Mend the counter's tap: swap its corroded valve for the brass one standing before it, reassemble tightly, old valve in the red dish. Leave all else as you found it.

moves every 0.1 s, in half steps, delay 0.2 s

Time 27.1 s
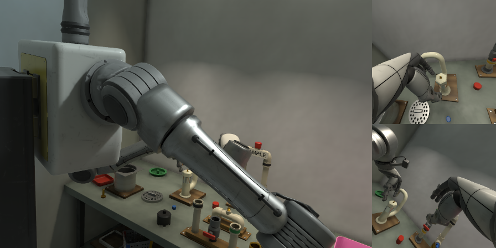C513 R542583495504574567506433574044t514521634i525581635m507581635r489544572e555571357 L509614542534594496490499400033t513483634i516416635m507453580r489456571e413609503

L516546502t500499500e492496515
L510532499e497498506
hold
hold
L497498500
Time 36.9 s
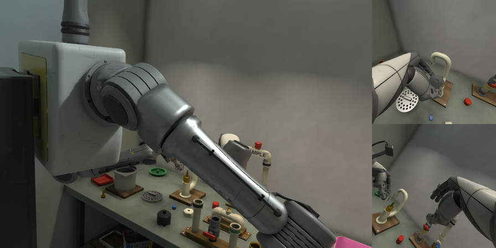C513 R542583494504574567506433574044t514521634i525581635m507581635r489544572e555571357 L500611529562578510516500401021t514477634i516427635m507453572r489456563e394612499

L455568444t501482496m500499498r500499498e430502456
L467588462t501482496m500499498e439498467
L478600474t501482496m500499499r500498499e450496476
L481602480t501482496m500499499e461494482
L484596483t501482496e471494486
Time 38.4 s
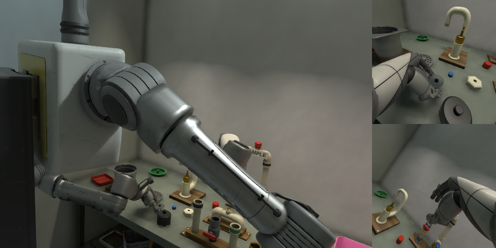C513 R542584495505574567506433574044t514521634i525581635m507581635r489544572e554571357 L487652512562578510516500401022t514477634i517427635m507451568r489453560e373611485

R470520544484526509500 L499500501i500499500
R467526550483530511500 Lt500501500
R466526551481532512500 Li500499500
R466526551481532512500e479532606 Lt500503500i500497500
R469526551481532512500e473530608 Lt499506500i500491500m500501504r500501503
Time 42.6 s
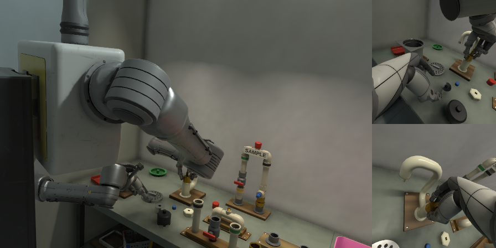C513 R514630544501600499593500537027t515527634i526570636m507571635r489544572e521572452 L475634504563574524536500407033t513483634i516416635m506453580r489456571e367611471

R500500497500420500500t501516496i499490497m500494497r500500498
R499500496499412501500t503532489i498482494m500486494r500500497e578470460
R500498497500410503500t505542482i497478492m499481491r500500497
R500498497500410503500t505542481i496478491m499480490r500500497
R500496497501430501500t505542480m499479490r500500497
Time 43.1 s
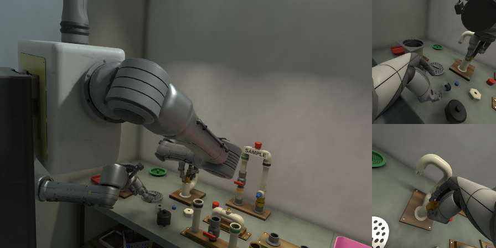C513 R514631544501600499555500583022t515530633i526567635m507569634r489544569e539566442 L475634504563574524536500407033t513483634i516416635m506453580r489456571e367611471

R501496499501468501500t505542480i496478491r500500497
R501496499501492501500t505542480r500501497
Rt505542480r500501497
Rt504539483i496480492m501481491r500501497
R501498499500478500500t503532488i496484494m502484493r500501497
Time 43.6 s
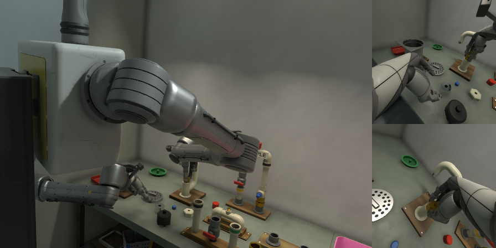C513 R514631544501600500518500598021t515531633i527567635m504569634r489544564e545561439 L475634504563574524536500407033t513483634i516416635m506453580r489456571e367611471

R500498497499440501500t503534487i496482494m501483493
R500498497499422501500t502532487i497483494m500484493r500501498
R500498497500430500500t503536485i497480493m499482492r500501499
R500498497500442500500t504540482i496479492m500480491
R504498499499446501500t504542481i496478491m500479490
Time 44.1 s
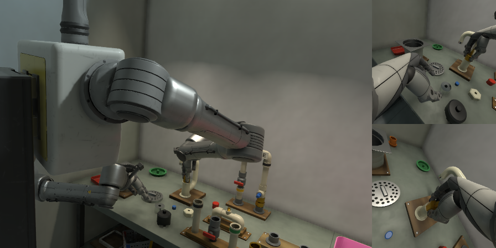C513 R514631544500600499476501597021t515530634i526567635m506569635r489546560e549548443 L475634504563574524536500407033t513483634i516416635m506453580r489456571e367611471

R503498500500448500500t504542480e479466536
R501498501500448500500t504542480e477534511
R501498499500446500500t504542480e472566502
R501498499500442500500t505543480
R503498500499432499500t505542480
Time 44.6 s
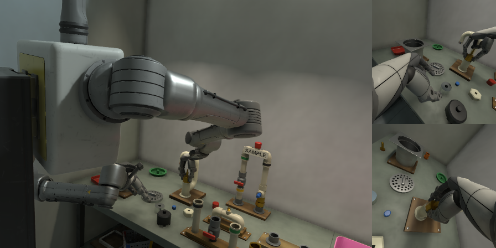C513 R514631544500600500428500570021t515530634i528566635m509569635r489546560e545545449 L475634504563574524536500407033t513483634i516416635m506453580r489456571e367611471

R501498501499424499500t505542480
R499498499499446501500t505542480
Rt505542481
Rt505542480
Rt505542480
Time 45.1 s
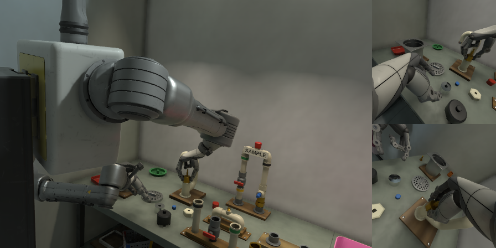C513 R514631544500600500404500529021t515531634i528566635m509569635r489546560e529549460 L475634504563574524536500407033t513483634i516416635m506453580r489456571e367611471

Rt504535486i495483493m497482492
R500498497501500499500t501514497i498493498m499493498
R500496497503502497500t500499500i501500500m501500500
R501494499504502496500i501500500m501501500
R500494497503502497500i500501500
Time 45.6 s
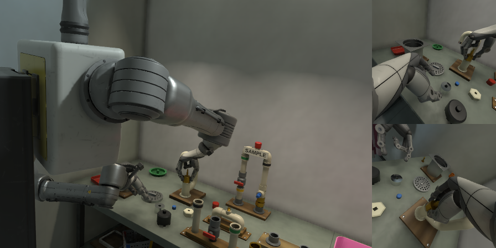C513 R514630544501600501404500529023t515529634i528567636m509570635r489546560e531549459 L475634504563574524536500407033t513483634i516416635m506453580r489456571e367611471

R499494496504504499500t500500499m500500499
R499496496504504499500t500498499i499502499m500501499
R499498496504502496500t499495500i499507499m499506500r500499503
R497498497504506496500t499496501i498508499m498506500r500498506
R500498497504536499500t500499501i498506500m498503500r500497507
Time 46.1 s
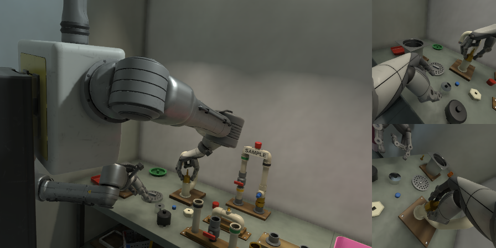C513 R514630544503600504405502531028t515527633i528571635m509573635r489546560e535549456 L475634504563574524536500407033t513483634i516416635m506453580r489456571e367611471

R501498499504568502500i498501500m499499500r500499506e562466461
R499498496505572506500r500499505e553428483
R496498493504552507500r500500503e527426502
R497498494503534503500r500500502e507436513
R497498500501526501500e489436527
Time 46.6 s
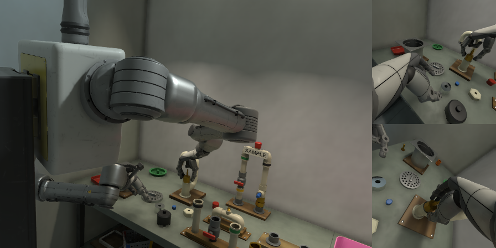C513 R514630544504600505430499571035t514525634i525577635m507576635r489543570e546537451 L475634504563574524536500407033t513483634i516416635m506453580r489456571e367611471

R499498499501524501500e485442525
R497498494501524501500e509500492
R496498493501526504500
R500500492503528503500
R502498496503532503500
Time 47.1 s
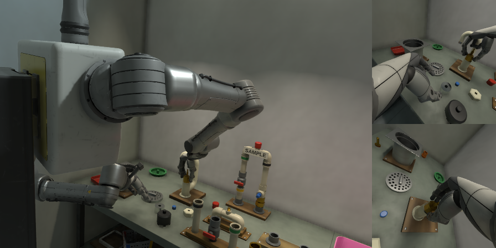C513 R514630544505600505446499584035t514525634i525577635m507576635r489544571e548532451 L474634504563574524536500407033t513483634i516416635m506453580r489456571e367611471

R499500499503556503500
R499500499504584504500
R501498499506602503500e460626461
R501498499507608504500
R500500500507610504500e423582515
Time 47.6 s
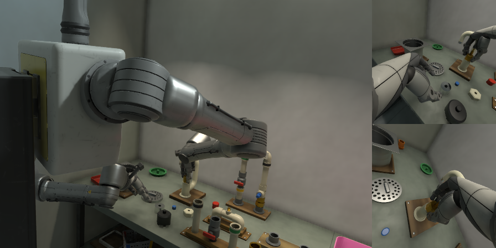C513 R514630544503600504497496600035t514525634i525576635m507576635r489544571e546561438 L475634504563574524536500407033t513483634i516416635m506453580r489456571e367611471

R500500500504610504500
R499498499503610503500e398544552
R497500497503608503500e395522561
R496500496501574501500
R496500496499530499500
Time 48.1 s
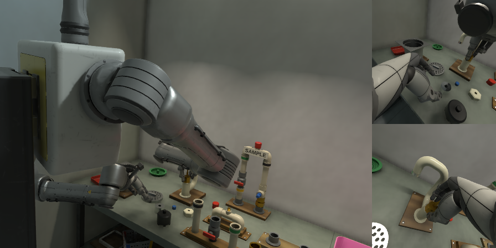C513 R514630544503600506584494554035t514525634i525577635m507576635r489544571e523576447 L475634504563574524536500407033t513483634i516416635m506453580r489456571e367611471

hold
hold
R500498497497498500500t500503500i500499500m499498500e508488506
R499498499496496501500t501505500i500497500m499495500e515480510
R500498500496496504500i500497500e512480510
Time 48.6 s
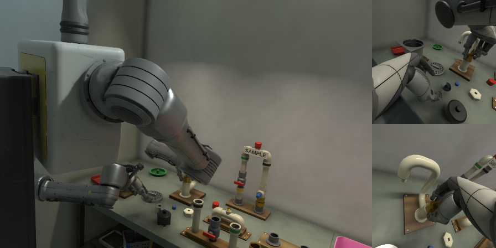C513 R514630544504600505594495534034t514526634i525576635m507575635r489544571e519575450 L475634504563574524536500407033t513483634i516416635m506453580r489456571e367611471

R501498499496498504500t501504500i500496500m500495500e508482509
R500498497494498503500t500499500m501500500
R500500497494490503500i500497501
R501500499497452503500i500497501m500501500
R500498497499412501500i500495500e586478454
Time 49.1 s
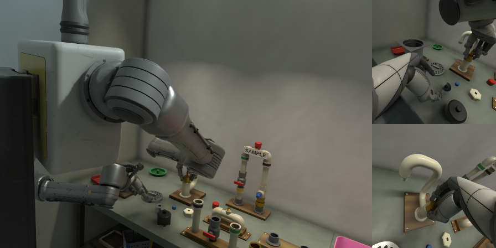C513 R514630544501600501593499537028t515528634i525572635m507572635r489544571e522571451 L475634504563574524536500407033t513483634i516416635m506453580r489456571e367611471

R502496496500394503500i500493500
R503496494500390503500t500501500i500498500
R500498494501388501500t502518496i499491497m500492497r500500499
R497498497501390501500t504534488i497482493m499485494r500500497
R497498497500406503500t505543480i496474489m499480491
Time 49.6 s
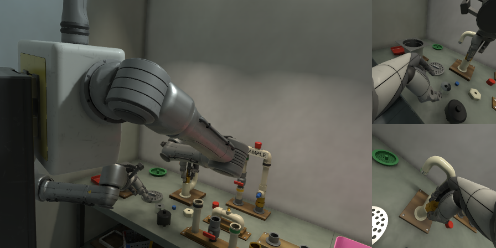C513 R514630544501600499534501594026t515528634i526570637m507571635r489544571e543562440 L475634504563574524536500407033t513483634i516416635m506453580r489456571e367611471

R497498497500424503500t505542480m499482492r500500497
R497498497500432503500t505543480i495473489m500482492r500500497
R497496497499438501500t505543480r500500497
R499496499500446500500t505542480r500500497
R499496499500448500500t505543479m499481491r500501497e478518515
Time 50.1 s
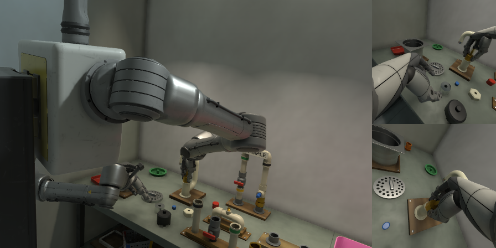C513 R514631544501600500457500591021t515532634i524570636m506568634r489544566e548540448 L475634504563574524536500407033t513483634i516416635m506453580r489456571e367611470

R499496499499448501500t505543479i499472489m499482491r500501497e473562503
R501496499499440501500t505543479r500501497e456568514
R501498499499426499500t504543479r500501498
R499498496497422500500t504542480
R496496493499448501500t504542480r500502499
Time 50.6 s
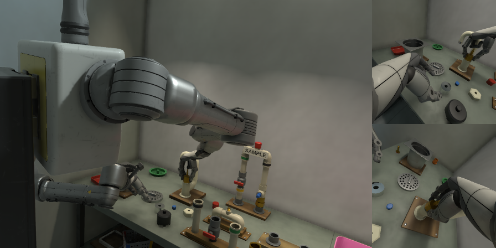C513 R515631545501600501413501549019t516532634i529569636m506566634r489545561e538549453 L475634504563574524536500407033t513483634i516416635m506453580r489456571e367611470

R496496493499480501500t504542480
Rt504543479i492474489m500484492
Rt504543479
Rt504542479i493473488
Rt504542479
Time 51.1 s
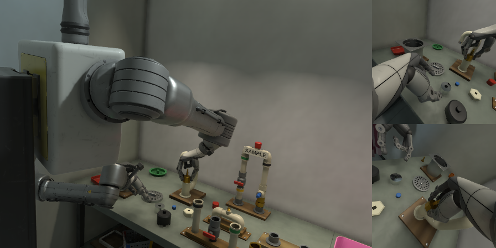C513 R514630545500600501404500528020t515532634i527569636m505566634r489547560e530549460 L475634504563574524536500407033t513483634i516416635m506453580r489456571e367611470

Rt503533487i497478492m500488494
R499494496501502499500t501512497i500492498m501496498
R497492494503502497500t500499500i501500500m501500500
R499490493504502496500i499501500m500501500
R499492493506502497500i499501500m500501500
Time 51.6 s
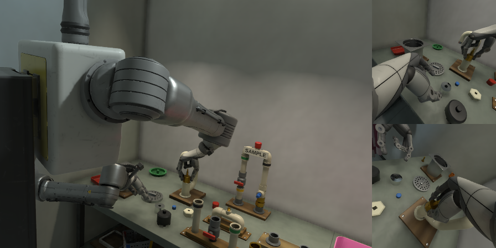C513 R514630545501600501404501529022t515530634i527570636m505567634r489547560e531549459 L475634504563574524536500407033t513483634i516416635m506453580r489456571e367611470

R499496493506504497500t500501500i499501500
R500500494506510497500t500499499i500503499m500502499
R502500496504536499500t499495499i500506499m500507500r500499503
R503500497504566502500m501510500r500497507
R502498496504580504500t500497501i500502500m501507501r500497507
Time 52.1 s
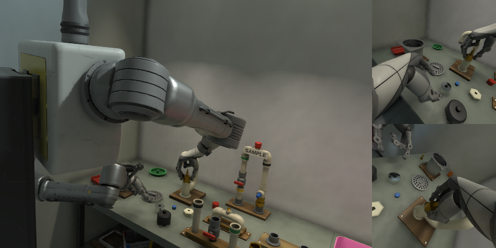C513 R514630544504600505407502536027t515528634i526573636m505570634r489547560e539550452 L475634504563574524536500407033t513483634i516416635m506453580r489456571e367611470

R497498494505578506500t500500501m501501501r500498506e544504450
R496498496505574506500r500499504e524538450
R494498497505578506500t500501500r500500503
R496498498507588504500
R499498499507598504500
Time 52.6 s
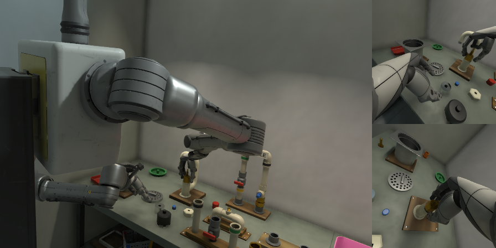C513 R514630544504600504452499588036t514524634i526576636m507577635r489543570e548556439 L475634504563574524536500407033t513483634i516416635m506453580r489456571e367611471

R501498499507606504500e431602483
R500500500506610503500
R500500500506612503500e404564530
R500500500506612503500
R499500499503612503500e406510564
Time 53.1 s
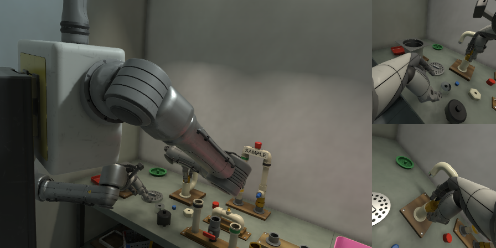C513 R514630544502600505544494590035t514525634i526576636m507576635r489544571e530581436 L475634504563574524536500407033t513483634i516416635m506453580r489456571e367611471

R499500496501598501500e436474572
R500496497501556499500
R502496496500520497500
hold
hold
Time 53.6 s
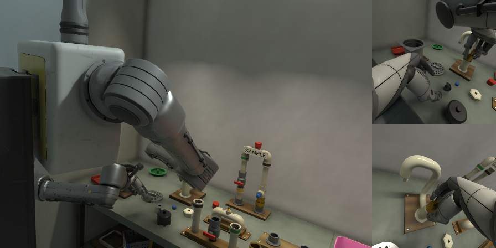C513 R514630544503600506594495534035t514525634i526576636m507576635r489544571e516580447 L474634504563574524536500407033t513483634i516416635m506453580r489456571e367611471

R499498499496498501500t500503500i500496500m500498500e508486509
R500498500493498504500t501505500i500494500m500495500e512480513
R501498499493498504500t501505500i500493500m500495500
R501500499493490504500t500501500i500493500m500495500e517482506
R501498499496452504500t500499500i500493500m500495500
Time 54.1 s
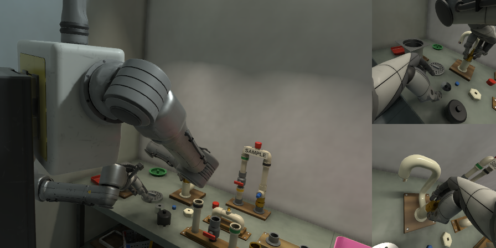C513 R514630544502600502594497535028t515528634i526572636m507573635r489544571e517577449 L475634504563574524536500407033t513483634i516416635m506453580r489456571e367611471

R501498499497412503500t500501500i499497499m501500500e589480454
R500498494499392501500t501511498i499495498m500498499r500500499
R499500496501388501500t502519495i498492497m500495497r500500497e592458452
R499498496500390503500t502523493i498488496m499491496e577452463
R499498496500392503500t502522493i498487496r500500497
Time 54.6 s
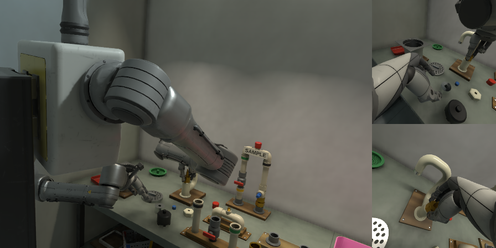C513 R514630544501600499553500585024t515529634i526569636m507570635r489544570e537570440 L475634504563574524536500407033t513483634i516416635m506453580r489456571e367611471

R500498497501402504500t502521494i498485496m500490497r500500497
R500498497500412503500t502520494m500491497r500500497
R500498497500420503500t501521494r500501497
R502498496499428501500t501521494r500501497
R503498497500434500500t501521494r500501497
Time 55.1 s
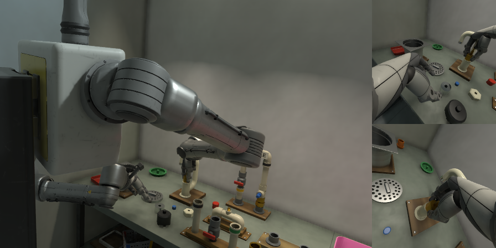C513 R514630544501600499458501591022t515530634i526569636m507569635r489544565e549549443 L475634504563574524536500407033t513483634i516416635m506453580r489456571e367611470

R501498499500432500500t501521494r500501497e461518531
R501498499499424501500t501521493e437548538
R501498499499416501500t501521493r500501499
R500498497499428501500t501521494r500501499
R499498496500462500500t501520494i497485495
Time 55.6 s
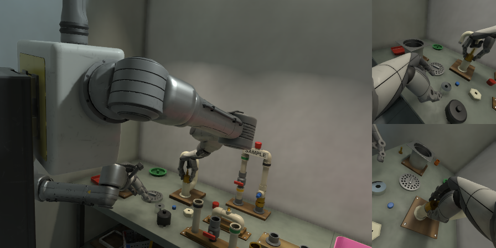C513 R514630544501600500414500551022t515531634i526570636m507569635r489545561e536551454 L475634504563574524536500407033t513483634i516416635m506453580r489456571e367611470

R499496496t501520494
R502496496499498499500t501521493
Rt501521493
Rt501521494
Rt501520494
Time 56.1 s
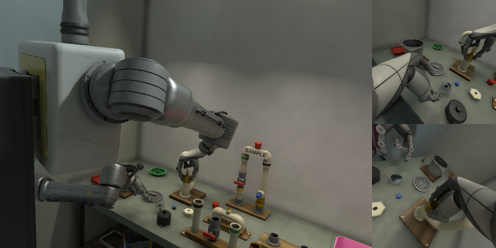C513 R514630544500600500404500528022t515531634i526569636m506568635r489546560e530550460 L475634504563574524536500407033t513483634i516416635m506453580r489456571e367611470

R500496497501502499500t500512497i499492497m500495498
R499494496503502497500t500501500i500499500m500499500
R500492494506502497500t500499500i500501500m500501500
R500492494506502497500
R499494496506502497500i499500500m500500499
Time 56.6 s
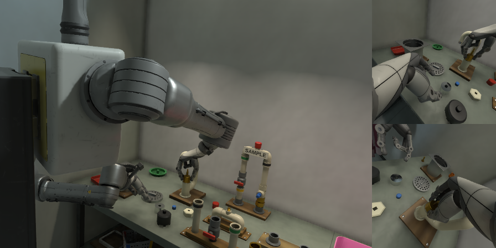C513 R514630544501600501404501529025t515529635i526570636m507569635r489546560e533551457 L475634504563574524536500407033t513483634i516416635m506453580r489456571e367611470

R499498496506504497500t500499500i499501500m500501500
R499500496506520497500t499496500i500504500m500504500
R502500496504552499500t499494499i500506499m500506500r500498505
R502500496503576503500t499497500i500504499m500504500
R500500494505582506500t500499500r500499506e550508442
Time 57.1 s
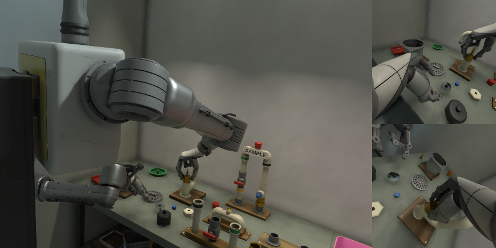C513 R514630544505600505409503541031t515526634i526574636m507573635r489546560e541551450 L475634504563574524536500407033t513483634i516416635m506453580r489456571e367611471

R496498496505580506500t500502500r500499506e528538443
R493498496505580506500i500499500r500499505
R493500498505590506500t500501500
R497500500507602504500r500500502
R500500500508608503500e428606477
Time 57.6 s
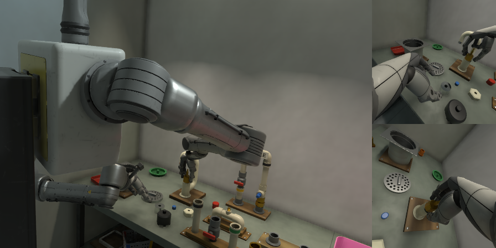C513 R514630544504600504462498592035t514525634i526576636m507576635r489543570e546564436 L475634504563574524536500407033t513483634i516416635m506453580r489456571e367611471

R500498497508610503500
R499498499507612504500e400566523
R499500499504612504500
R499502499503612503500e402514562
R497502497503604503500e430478574
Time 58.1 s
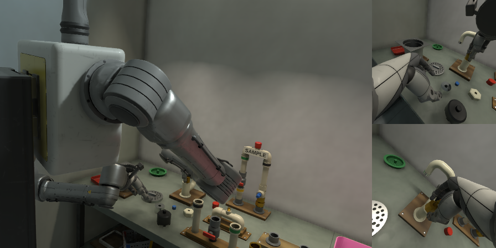C513 R514629544502600506558494581034t514525634i526576636m507576635r489544571e523585437 L475634504563574524536500407033t513483634i516416635m506453580r489456571e367611471

R499498496501566499500
R502496496e487484524
R500498494499504499500
hold
R500498497t500501500i500498500m500498500
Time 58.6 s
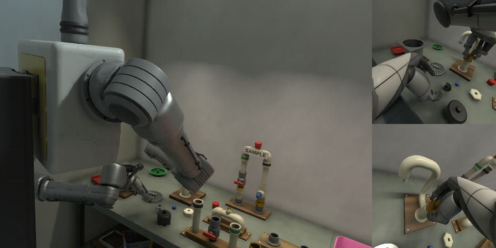C513 R514630544504600506594494534034t514525634i526576636m507576635r489544571e514581447 L475634504563574524536500407033t513483634i516416635m506453580r489456571e367611471

R500498500496500501500t501504500i500495500m500495500
R500500500493498504500i500494500e508484512
R501500499493498507500t501504500i500494500m500495500
R503498497494490505500t500499500i500494500m500495500e525478506
R501498499496452501500t500501500i500499500m501500500e573466486
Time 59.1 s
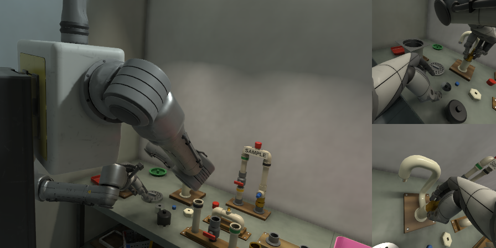C513 R514630544502600502594497535027t515528634i526571636m507571635r489544571e515579449 L474634504563574524536500407033t513483634i516416635m506453580r489456571e367611471

R500500497497412500500t501509498i499496498m500498498r500500499
R500498494499392501500t502518495i499493497m500494497r500500497e606464449
R499498496500388503500t502523494i498490497m499491497
R500498497500388503500t502521494i498489497r500500497
R500496497500392503500t502520494i498488497r500500497
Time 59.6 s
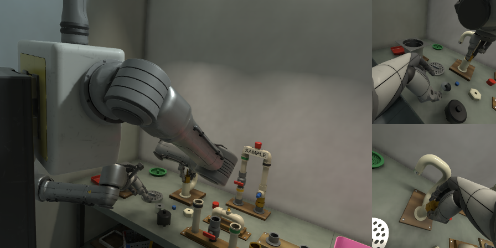C513 R514630544502600499553500585023t515530634i526569635m507569635r489544569e538570440 L475634504563574524536500407033t513483634i516416635m506453580r489456571e367611471

R500498497500402503500t501520494r500500497
R500498497500414503500t501520494r500500497
R500498497500422503500t501520494r500501497
R503498497500428503500t501520494r500501497e493428548
R503498497499434501500t501520494r500501497
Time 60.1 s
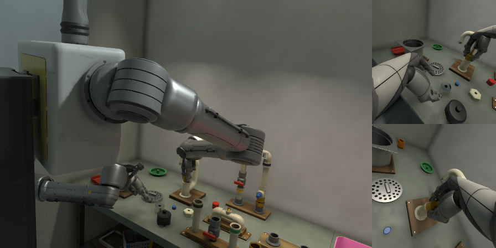C513 R514630544501600499465501594023t515530634i526570636m506569635r489544565e549548443 L475634504563574524536500407033t513483634i516416635m506453580r489456571e367611471

R501496499500434500500t501519494i498487496
R501496499500426500500t501519495r500501498e444542537
R501498499497418500500t501519494
R500498497499426501500t501519494r500502499
R497496497499458501500t501518494m500491496
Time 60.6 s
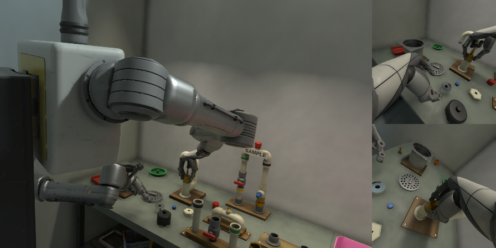C513 R514630544501600500415500552022t515531634i526570636m506569635r489545561e537550454 L475634504563574524536500407033t513483634i516416635m506453580r489456571e367611470

Rt501518494
Rt501519494m500492497
Rt501519494
Rt500519494
Rt500519494
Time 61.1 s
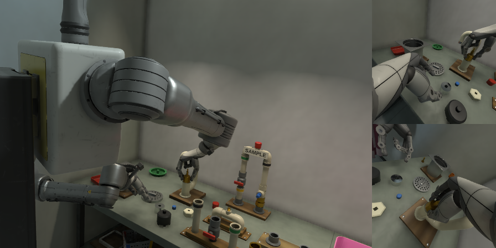C513 R514630544500600499404500528022t515531634i526570636m506569635r489547560e530550460 L475634504563574524536500407033t513483634i516416635m506453580r489456571e367611470

R500496497501500499500t500512497i499492498m500495498
R500494497503500497500t500502500i500499500m500499500
R499492496506502497500t500499500i500501500m500501500
R500492494506504497500
R499494496506502497500t500500499i500501500m500501500
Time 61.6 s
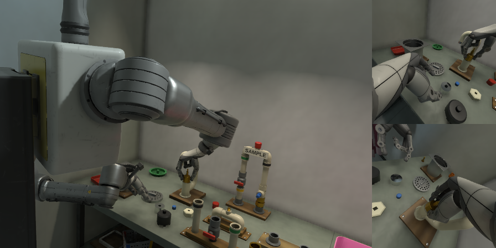C513 R514630544501600501404501529025t515529634i526571636m506570635r489547560e532550458 L475634504563574524536500407033t513483634i516416635m506453580r489456571e367611470

R499498496506502497500t500499500
R499500496506516497500t499496500i499504500m500504500
R502500496504550499500t499496500i499505499m500505500r500498504
R502500496504576502500i500503499r500499505e565488444
R500498494505582506500t500499500r500499506e555492448
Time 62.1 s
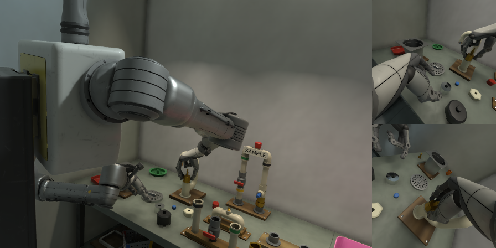C513 R515630545505600505411502546033t514526634i526575636m506574635r489546561e541550451 L474634504563574524536500407033t513483634i516416635m506453580r489456571e367611471

R497498494505578506500r500499506e534528446
R493498496505576506500t500501500r500499505
R492500497505584506500r500498504
R496498498507594504500
R500498500507604504500
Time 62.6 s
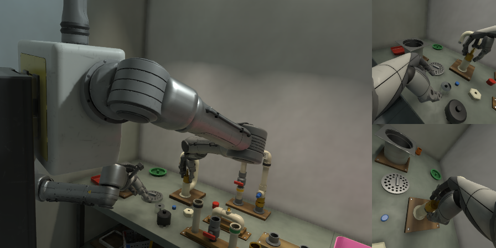C513 R514629544504600504467498594034t514525634i526576635m506576635r489544570e548560437 L475634504563574524536500407033t513483634i516416635m506453580r489456571e367611471

R501498499507610504500e422592496
R501500499506610503500
R500500500504610502500
R499502499503612503500e395528555
R497502497503610503500e420486573
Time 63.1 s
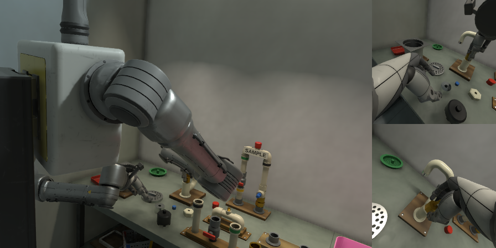C513 R514629544503600506561494579034t514525634i526576635m506576635r489543571e527583437 L475634504563574524536500407033t513483634i516416635m506453580r489456571e367611471

R497498497503578500500e456470561
R500496497500534497500
hold
hold
R500498497497500503500m501499500e503490506
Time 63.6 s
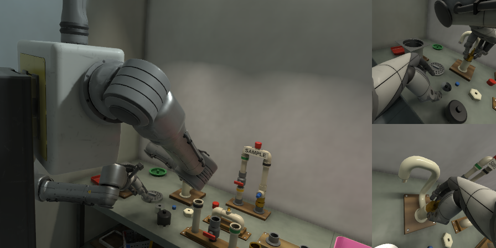C513 R514629544504600506594494534034t514525634i526576635m506576635r489543571e516580448 L475634504563574524536500407033t513483634i516416635m506453580r489456571e367611471

R499500499493498504500t500503500i499496500m501496500e507484510
R501500499491498505500t501504500m500495500e510482513
R501500499493490504500i500496500m500495500e521478508
R501496499497452503500t500500501i500496500m500495500e570464486
R502498496499412501500t500499500i500496500m500499500
